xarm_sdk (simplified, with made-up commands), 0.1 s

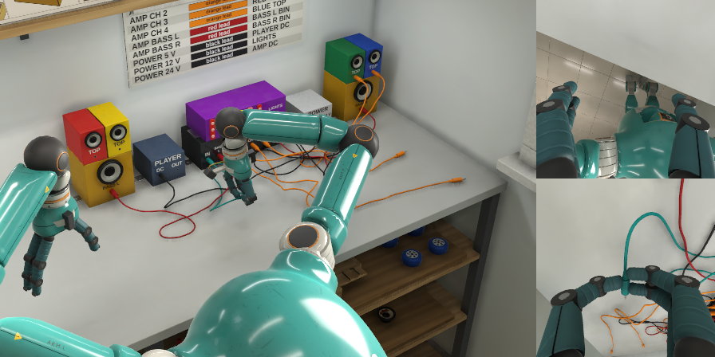R 398 -400 76, -2 -17 -98, 91 -41 5, 4, tips 0 -12 129, 12 9 129, -12 10 131. L 372 167 258, 0 0 -100, 0 -100 0, 126, tips 0 75 145, 12 -74 147, -12 -74 147. Base. Camera -604 873 1231, 49 -67 -56, -80 -60 2
right.set_servo_cartesian([398.1, -400.5, 76.3, 177.1, 9.5, 65.3])
right.set_gripper_position(25)
right.move_thumb(0.0, -11.6, 129.3)
right.move_index(11.5, 8.7, 129.3)
right.move_middle(-11.5, 9.9, 130.8)
left.set_servo_cartesian([372.4, 166.8, 257.9, -180.0, 0.0, 0.0])
left.set_gripper_position(850)
left.move_thumb(0.0, 75.1, 145.4)
left.move_index(11.5, -74.0, 146.6)
left.move_middle(-11.5, -74.0, 146.6)
base.move(0.0, 0.0, 0.0)

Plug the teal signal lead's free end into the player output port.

right.set_servo_cartesian([427.5, -402.9, 77.3, 175.6, 9.6, 84.1])
right.set_gripper_position(0)
right.move_thumb(0.0, 0.9, 120.5)
right.move_index(11.5, 0.2, 124.6)
right.move_middle(-11.5, -2.1, 124.4)
left.set_servo_cartesian([372.2, 166.6, 257.8, -180.0, 0.0, 0.0])
